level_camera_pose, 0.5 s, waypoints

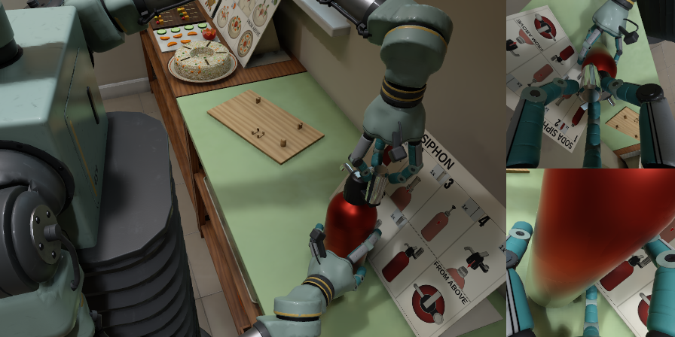R 208 749 552, 57 24 78, 81 0 -59, 121, tips 0 -83 145, 53 33 148, -52 32 148. L 213 512 533, 0 100 0, -95 0 -32, 31, tips 0 23 146, 18 -15 146, -23 -7 146. Base. Camera 850, 0 69 73, 100 0 0
R552687388557524578581500441121t500500500i500500500m500500500 L553628383500600500405500468031t500500500i500500500m500500500 B500500500

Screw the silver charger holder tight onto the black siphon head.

R550687386557524579581500441142t500487494i528514491m472515491 L551618392522597493407519467090t500530500i528488501m477481500
